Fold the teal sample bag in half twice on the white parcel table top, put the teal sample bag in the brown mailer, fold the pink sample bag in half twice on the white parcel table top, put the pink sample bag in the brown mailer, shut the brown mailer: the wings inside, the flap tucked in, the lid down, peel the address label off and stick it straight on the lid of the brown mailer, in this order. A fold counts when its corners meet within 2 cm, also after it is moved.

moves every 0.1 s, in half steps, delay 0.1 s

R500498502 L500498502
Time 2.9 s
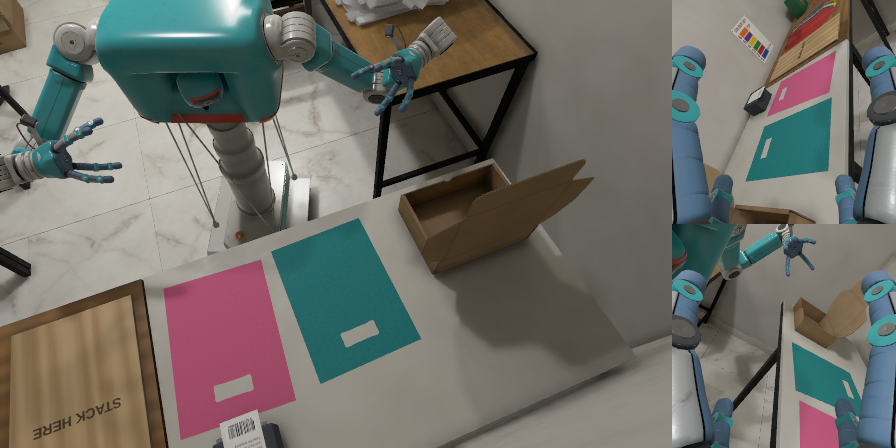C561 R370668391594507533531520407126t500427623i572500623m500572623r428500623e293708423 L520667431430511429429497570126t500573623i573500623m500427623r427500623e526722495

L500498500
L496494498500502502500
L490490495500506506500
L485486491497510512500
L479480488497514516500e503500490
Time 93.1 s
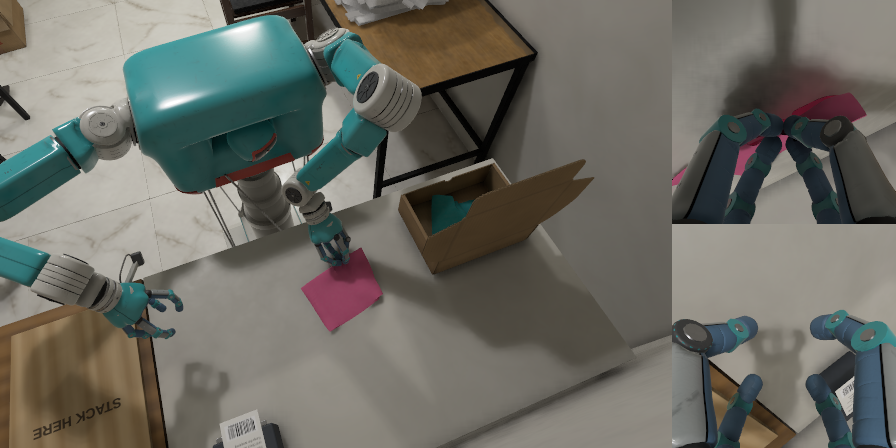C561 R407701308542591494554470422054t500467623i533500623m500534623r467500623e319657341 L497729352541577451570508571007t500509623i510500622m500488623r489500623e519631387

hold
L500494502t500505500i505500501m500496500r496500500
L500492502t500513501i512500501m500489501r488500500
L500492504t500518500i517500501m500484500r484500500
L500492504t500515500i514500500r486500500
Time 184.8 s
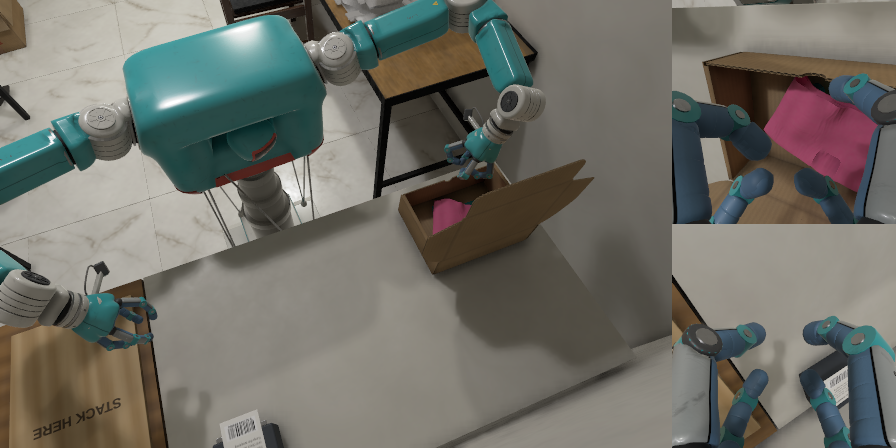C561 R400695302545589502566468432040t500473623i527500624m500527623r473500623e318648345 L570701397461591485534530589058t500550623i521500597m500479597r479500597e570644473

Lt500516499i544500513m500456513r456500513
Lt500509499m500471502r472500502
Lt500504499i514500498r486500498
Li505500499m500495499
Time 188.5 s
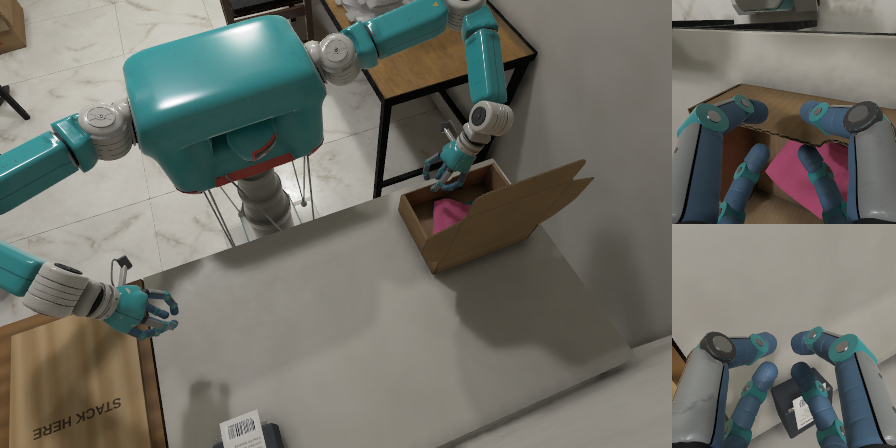C561 R411696306544589504574466442020t500483623i516500623m500517623r484500623e324648340 L559716400461591485534529589036t500525623i524500623m500475623r476500623e570645476

hold
hold
hold
Lt500495500i495500500m500505500r505500500
hold
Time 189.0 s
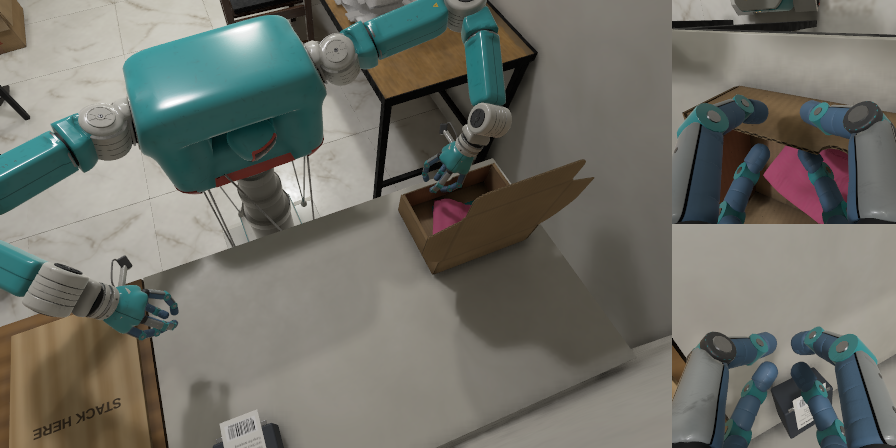C561 R411696306544589504574466442020t500483623i516500623m500517623r484500623e324648340 L559716400461591485534529589036t500525623i524500623m500475623r476500623e570645476

Lt500495500i495500500m500505500r505500500
Lt500495500i494500500m500505500r505500500
Lt500495500i494500500m500505500r505500500
Lt500495500i494500500m500505500r505500500
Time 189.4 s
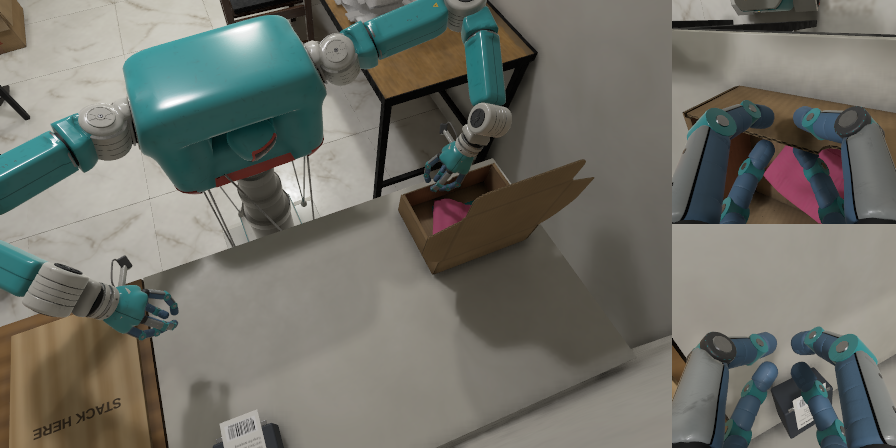C561 R411696306545589504574466442020t500483623i516500623m500517623r484500623e324648340 L559716400461591485534529589023t500518623i518500624m500481623r482500623e570645476

Lt500495500i494500500m500505500r506500500
Lt500495500i494500500m500505500r506500500
Lt500495500i494500500m500506500r506500500
Lt500495500i494500499m500506499r501500499
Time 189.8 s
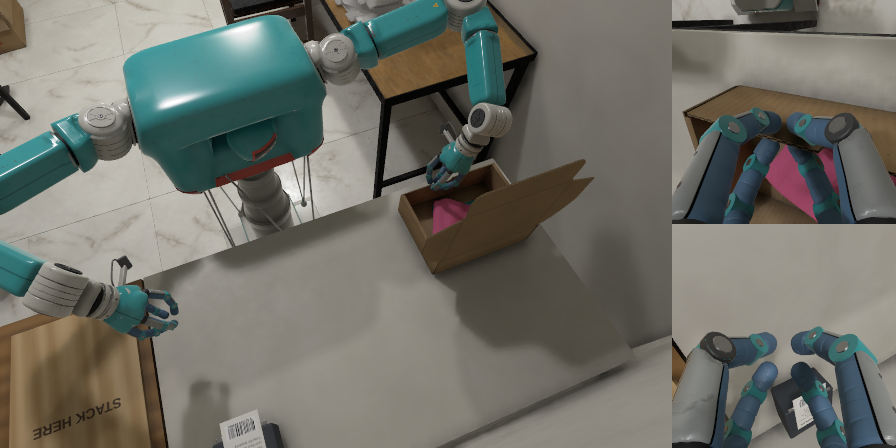C561 R411696306545589504574466442020t500483623i516500623m500517623r484500623e324648340 L559716400461591485534529589011t500511623i511500624m500487624r487500624e570645476

Lt500495500i493500499m500506499
Lt500499500i497500499m500502499r503500499
Lt500495496i491500494m500510495r512500495
Lt500490493i484500489m500517490r518500491
Lt500487491i480500486m500521487r520500488
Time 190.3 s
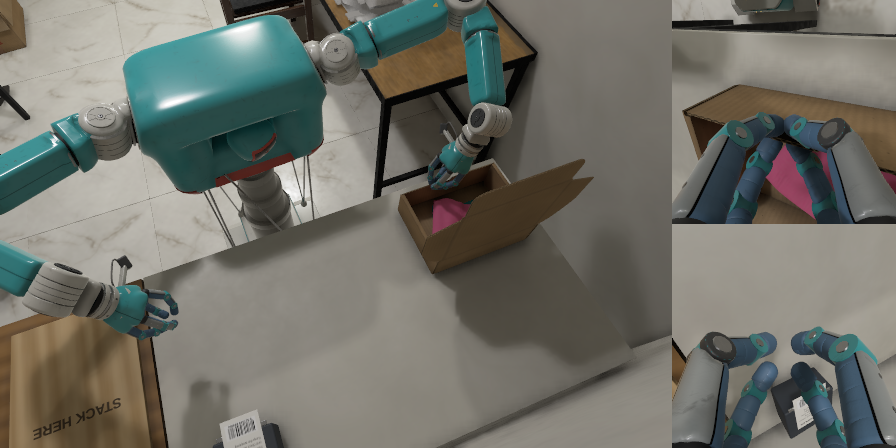C561 R411696306545589504574466442020t500483623i516500623m500517623r484500623e324648340 L559716400461591485534529589006t500508623i508500624m500490624r489500623e570645476

Lm500519488r518500489
Lt500488493i481500488
Lt500489493
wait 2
L485496493
L467496483
L446496474
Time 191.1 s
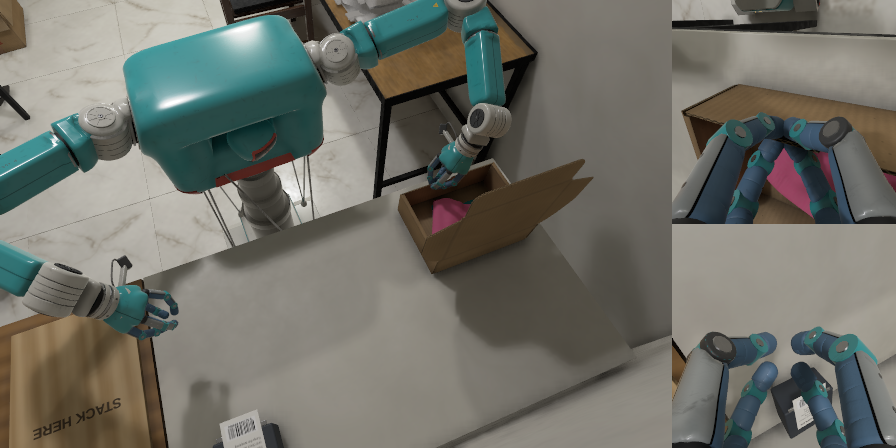C561 R411696307544589504574466442020t500483623i516500623m500517623r484500623e324648340 L558716399461591485534529589002t500507622i507500623m500492623r492500622e570645475

L431498464500498500500e509502469
L423498462m501518488e509502459
L423496462498498500500m501518489
L425496462m502518488
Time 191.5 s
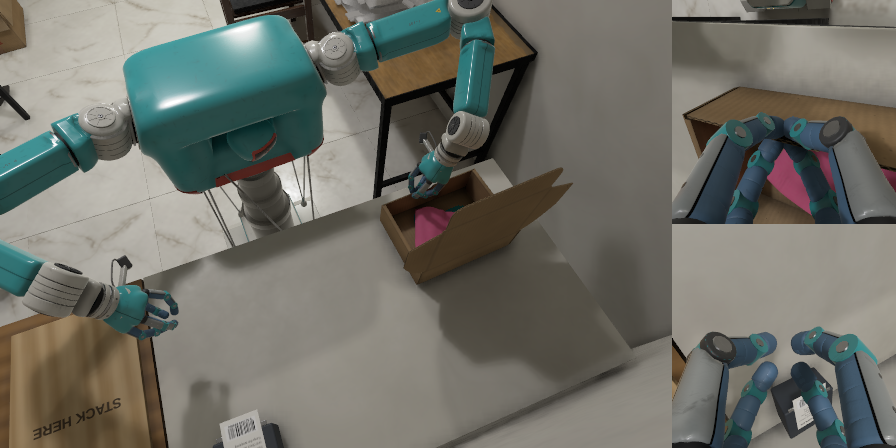C561 R411696306544589504574466442020t500483623i516500623m500517623r484500623e324648340 L544716392461591485533529590003t500508622i507500623m500492623r492500622e572646468

L425496462500498500500m502518489
L425496462m502518489
L423498462500498500500t501488493m502518489
R500498502500498500500 L423498462t501488493i481501488m502518488e500506430
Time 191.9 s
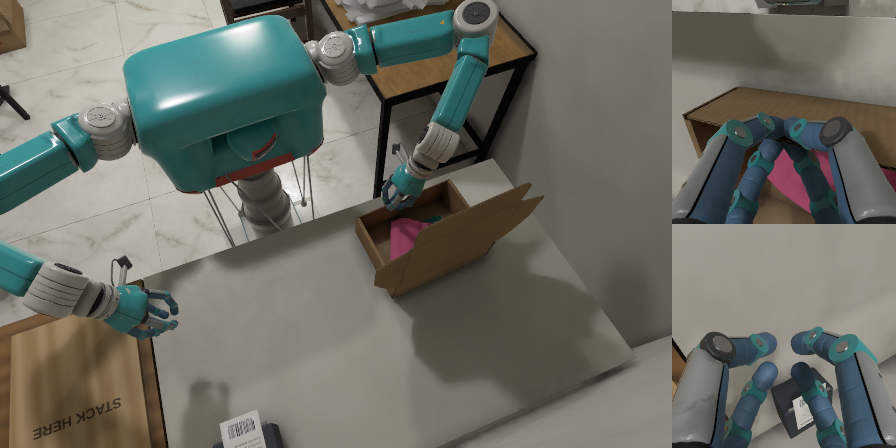C561 R411696306544589504574466442020t500483623i516500623m500517623r484500623e324648340 L528716383461591484531529590003t500508622i507500623m500492623r492500622e574649456

R502498502 L425496462498498502500t501488493i481501488m502518488e492504425
R508498505498498500500 L425496462t501488493i481501488m502518489r517501490e486504421
R515498507498496500500 L425498462500498500500t501488493i481501488m503518489r517501490
R525500512498492500500 L427496462500496500500t501488493i481501488m503518489r517501490
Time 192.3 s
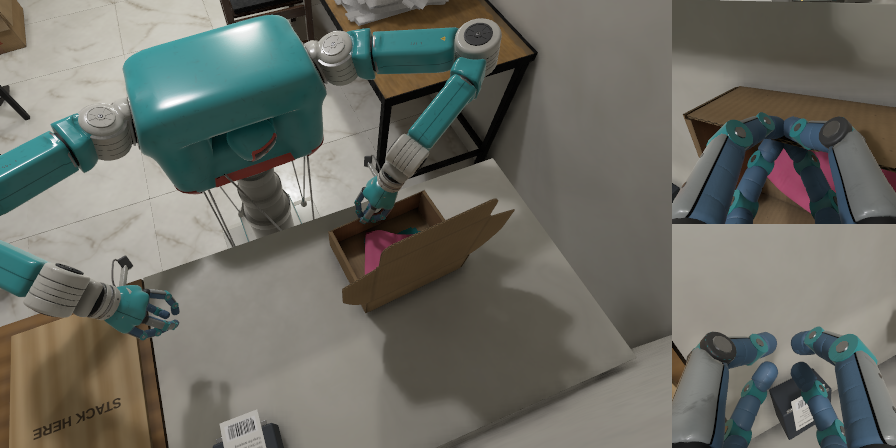C561 R412696307544590504575465443020t500483623i516500623m500517623r484500623e324648339 L511716374461591483530530591003t500508622i507500623m500492623r492500622e572650439

R533500515496490500500 L425496462t501488493i481501488m503518488r517501489
R541500517494486502500 L425496462500498500500t501488493i481501488m503518488r517501489
R547500520494484502500 L425498462t501488493i481501488m503518488r517501489
R550502522494484500500 L425498460498498500500t501488493i481501488m503518488r517501489e456496424
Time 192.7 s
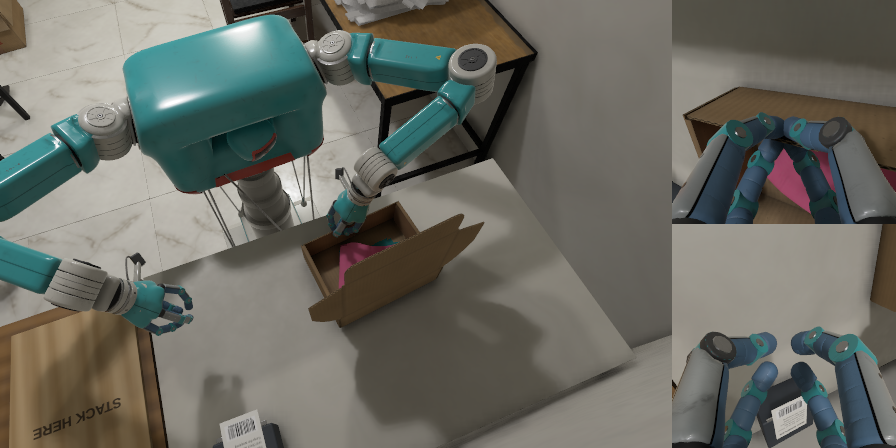C561 R419697310544590505579464450020t500483623i516500623m500517623r484500623e329649336 L494716365462591483528529591003t500508622i507500623m500492623r492500622e566651421

R552502522494484500500 L425496462t501488492i481501487m503518488r517501489
R552502524494482502500 L425496464500498500500t501488492i481501487m503518488r517501489
R552500522494484502500e548498480 L427498462t501488493i481501488m504518489r517501490
R543500517494486500500e535494487 L442498469498498500500t501488493i482501488m504518488r517501489
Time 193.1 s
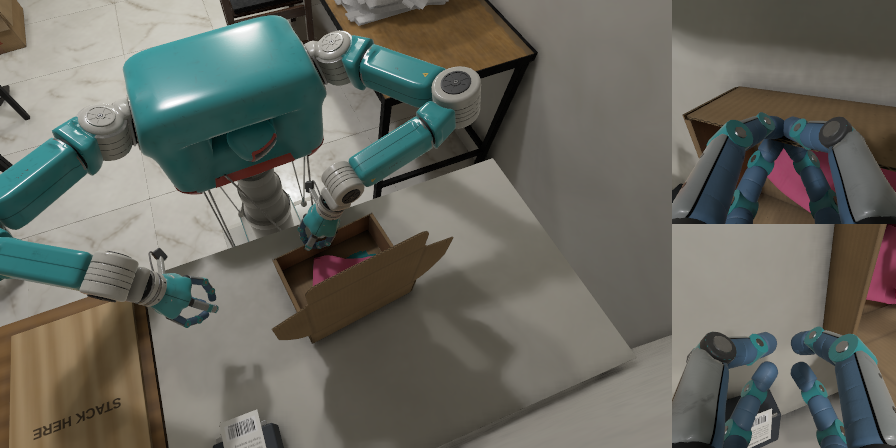C561 R430698314542590506585463463020t500483623i516500623m500517623r484500623e338650331 L477716356462591482526529592003t500507622i507500623m500492623r492500622e555651405

R527500514496490500500e521500492 L459496481t501488493i482501488m504518489r516501490
R513498509 L479496492t501488493i481501488m504518489r517501490
R504498504 Lt501488493i481501488m504518489r516501490
Lt501488493i482501488m504518489r516501490
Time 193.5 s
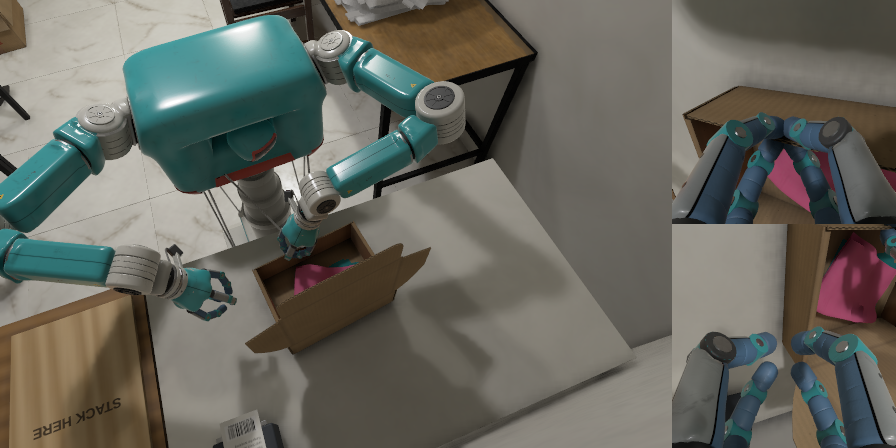C561 R437698317542591507588462470020t500483623i516500623m500517623r484500623e344650329 L468716351462591481525530592003t500507622i507500623m500492623r492500622e548652397

Lt501488493i481501488m504518489r516501490
Lt501491495i486501492m502514492r513501493
L500496502t500497499i495500498m501505498r505500498
L500494502t500501500i501500500m500499500r499500500
Lt500502500i502500500m500498500r498500500
L500492502t500503499i503500499m500497499r497500499
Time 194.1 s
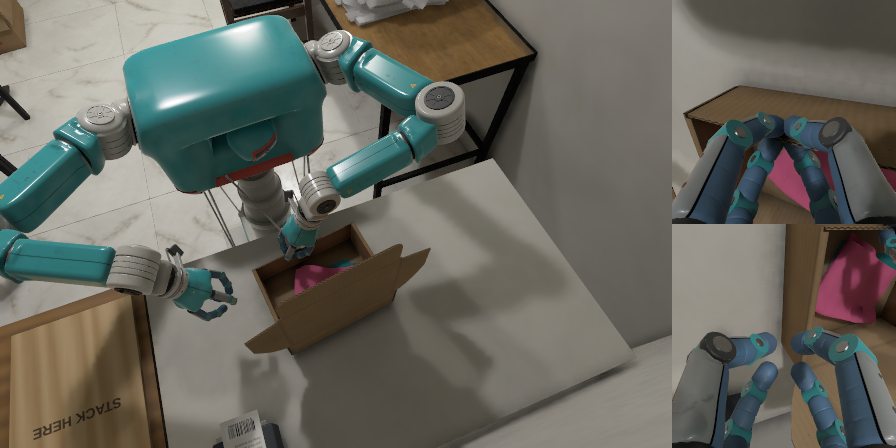C561 R437698317542591507587462470020t500483623i516500623m500517623r484500623e344650329 L468716351462591481525530592005t500509623i508500624m500490624r491500623e548652397

L500488502t500504499i504500499m500496499r497500499
R500496502 L500478502t500513499i514500499m500488499r487500499
R504498504 L504452500500500498500t500514500i515500500m500486500r487500500
R513500507 L514432497500498496500t500510501i511500501m500490501
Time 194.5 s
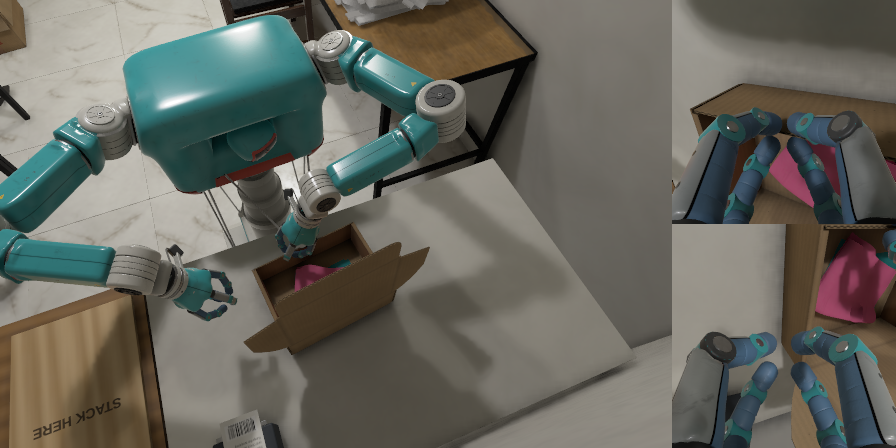C561 R437698317542591507587462470020t500483623i516500623m500517623r484500623e345650329 L468712351462591481526530592022t500518622i516500622m500483622r483500622e548649398

R538506521502498500500 L545444494501496488500r495500501
R567514535504496502500 L577468490501496482500
R587520543506496504500 L597486486502496476500i501500500
R589520545506496504500e591506485 L602496484502496474500e518480527
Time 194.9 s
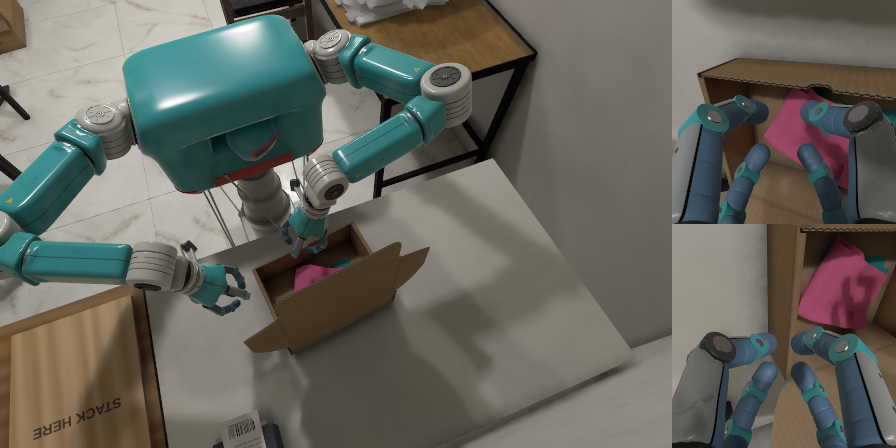C561 R448701322540591510589464471020t500483623i516500623m500517623r484500623e358652325 L480702349472594481526527593036t500525623i524500623m500475623r476500623e552643404

R571514538504496502500e577506492 L581498488502496478500
R552508530504498500500e556508496 L559496493499496484500
R527502516e526500500 L530498496
Re506496500
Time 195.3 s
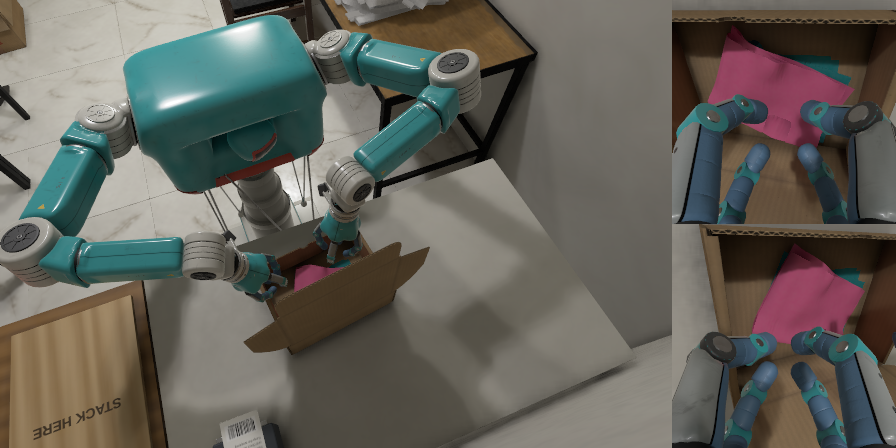C561 R463704330538591514590467471020t500483623i516500623m500517623r484500623e370653324 L497702347486597481527522594036t500525623i525500623m500475623r476500623e554641408

hold
R498496502
hold
hold
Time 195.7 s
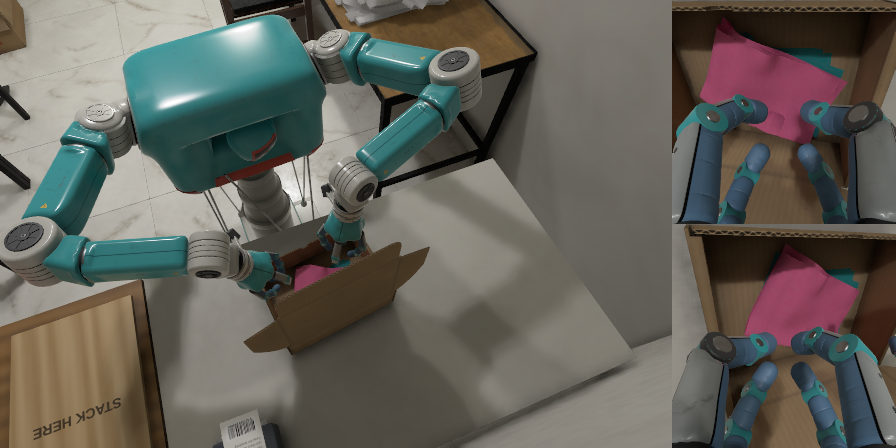C561 R463704330539591514590466471020t500483623i516500623m500517623r484500623e370653324 L497703346486597481527522594036t500525623i525500623m500475623r476500623e554640408

hold
R500496500
L500496502
hold
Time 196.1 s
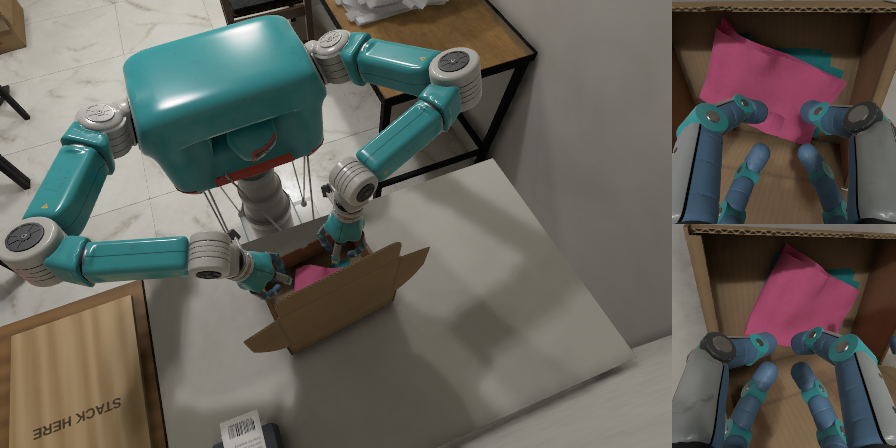C561 R463704329539591514590466471020t500483623i516500623m500517623r484500623e370653324 L497703346486597481527522594036t500525623i525500623m500475623r476500623e554640408

hold
Lt500499500
Lt500496501i499500502m500501502r501500502
Lt500478500i499500505m500501505r500500505
Lt500462493i494500506m500506506r505500506
Lt500461488i493500505m500507505r507500505
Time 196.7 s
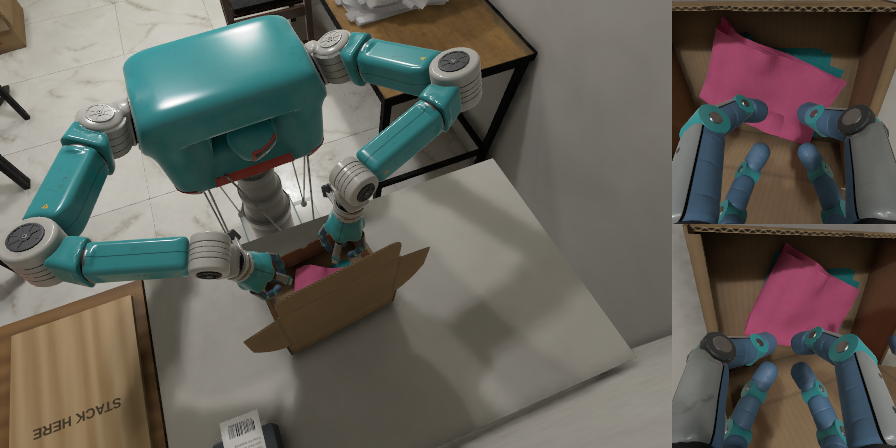C561 R463704329539591514590466471020t500483623i516500623m500517623r484500623e370653324 L497702346486597481527522594030t500518625i525500626m500475626r475500626e554640408

Lt500471486
hold
Lt500496497m500502499
Lt500500499i496500497m500508496r504500497
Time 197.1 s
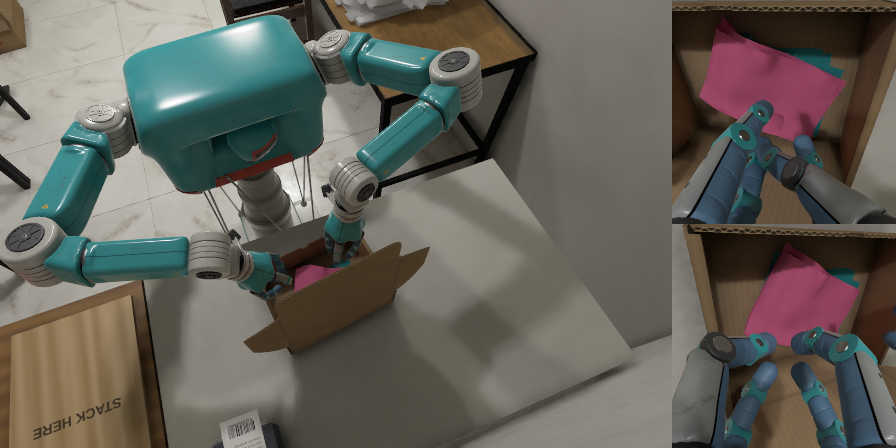C561 R463704329539591514590466471020t500483623i516500623m500517623r484500623e370653324 L497702346486597481527522594000t500482615i519500631m500476632r481500631e554640408

Lt500506504i495500488m500509487r505500487
Lt500514507i498500473m500508472r501500472
Lt500516508i505500466m500501464r497500466
Lt500515506i509500474m500502471r492500476
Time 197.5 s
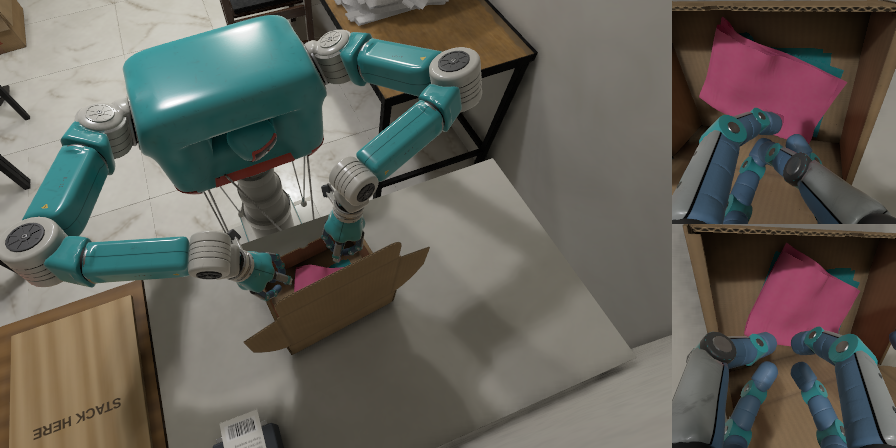C561 R463704329539591514590466471020t500483623i516500623m500517623r484500623e370653324 L497703346486597481527522594000t500485617i510500618m500479623r490500617e554640408

Lt500509504m500501480r493500487
Li504500495m500497494
Li502500498m500498497r497500497
Lt500496496
